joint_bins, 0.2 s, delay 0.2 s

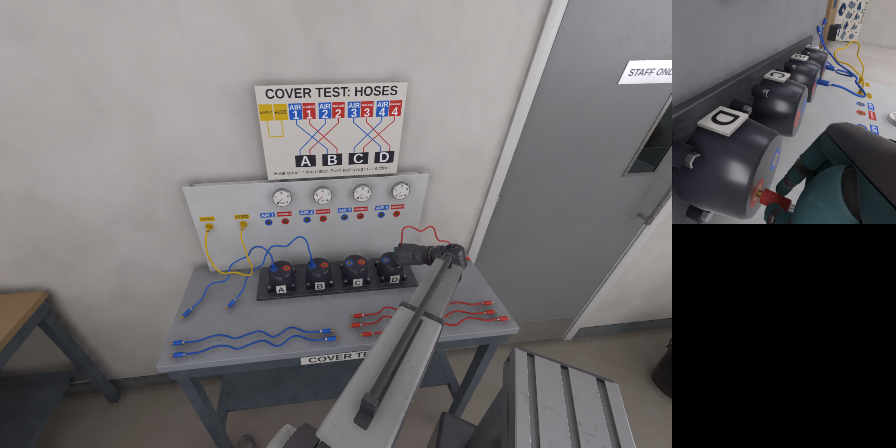R joints 97 80 230 66 -77 -166, 141 -777 956, 44 -73 -52, 85 53 -4, 0, tips 16 38 120, 15 65 123, 6 35 81, -8 30 76, -18 27 70. Torso joints 699. Base. Head -64 35. Camera -10 89 1696, 35 -74 -58, -90 -43 0

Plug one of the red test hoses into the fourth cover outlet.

131 129 119 128 125 128 26 128 129 128 128 128 128 128 128 129 128 128 128 128 130 131 128 128 128 128 128 128
